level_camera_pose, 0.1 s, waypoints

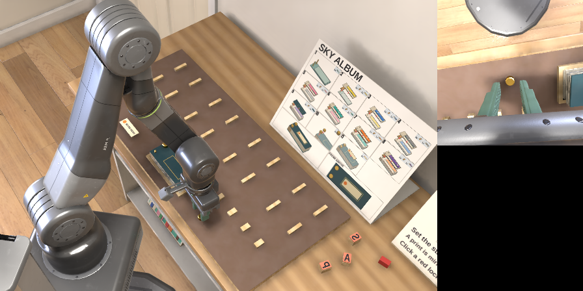R -46 1151 657, 0 100 0, -53 0 85, 30. Base. Camera 1208, 0 80 60, 100 0 0
R488788414500600500447500585030 B500500500

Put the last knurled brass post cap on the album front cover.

R488793414500600501448499585030
